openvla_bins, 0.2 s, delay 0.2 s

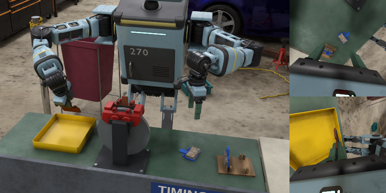R -359 37 1602, 8 51 86, 17 -85 49, 5. L 197 56 1360, -2 88 47, -16 -47 87, 80. Base. Camera 932, 2 -89 -46

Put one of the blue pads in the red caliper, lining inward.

127 129 130 129 128 128 1 132 153 150 127 155 141 241 128 128 128
